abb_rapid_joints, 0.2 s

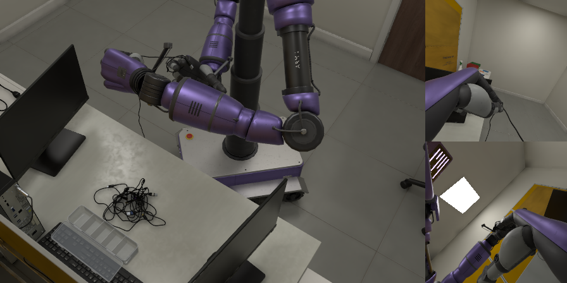R joints 0 -3 -67 65 8 69 63, 280 306 1135, -8 88 46, 80 -22 56, 168, tips 26 -18 216, 41 172 221, 11 183 220, -17 70 115, -37 68 105. L joints -5 52 -10 122 99 -43 5, 525 227 1194, -20 -80 -57, -92 35 -17, 0, tips 26 -71 219, 29 -92 220, 11 -79 109, -18 -75 98, -39 -73 89. Torso joints 766. Camera 471 1529 2286, -12 -62 -78, -98 17 2
T_ROB_R: MoveAbsJ [-0.5,-2.9,-66.8,65.3,7.6,68.7,62.6], vmax, fine, tool0;
T_ROB_R: g_MoveTo 168.0;
T_ROB_R: Set_thumb [26.0,-18.2,216.3];
T_ROB_R: Set_index [40.8,171.7,221.2];
T_ROB_R: Set_middle [11.3,183.3,219.9];
T_ROB_R: Set_ring [-17.3,70.4,115.3];
T_ROB_R: Set_little [-37.1,68.4,104.5];
T_ROB_L: MoveAbsJ [-5.1,52.0,-10.5,121.8,99.4,-43.4,4.8], vmax, fine, tool0;
T_ROB_L: g_MoveTo 0.0;
T_ROB_L: Set_thumb [26.1,-70.6,218.7];
T_ROB_L: Set_index [28.9,-91.6,220.3];
T_ROB_L: Set_middle [11.0,-78.9,109.5];
T_ROB_L: Set_ring [-17.6,-75.4,97.8];
T_ROB_L: Set_little [-38.7,-73.3,88.9];
Set_torso [765.8];

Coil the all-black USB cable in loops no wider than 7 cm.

T_ROB_R: MoveAbsJ [2.6,-4.6,-71.7,64.1,14.9,73.2,60.8], vmax, fine, tool0;
T_ROB_R: Set_thumb [26.0,-18.3,216.3];
T_ROB_R: Set_index [41.5,172.9,220.5];
T_ROB_R: Set_middle [11.2,183.8,219.9];
T_ROB_R: Set_ring [-17.7,69.8,115.3];
T_ROB_R: Set_little [-37.3,68.5,104.0];
T_ROB_L: MoveAbsJ [-5.6,50.6,-9.2,121.4,102.3,-43.4,3.7], vmax, fine, tool0;
T_ROB_L: Set_thumb [29.5,-101.4,207.2];
T_ROB_L: Set_index [33.6,-62.7,208.3];
T_ROB_L: Set_middle [11.0,-78.6,109.6];
T_ROB_L: Set_ring [-17.8,-75.9,97.2];
T_ROB_L: Set_little [-37.8,-73.0,89.2];
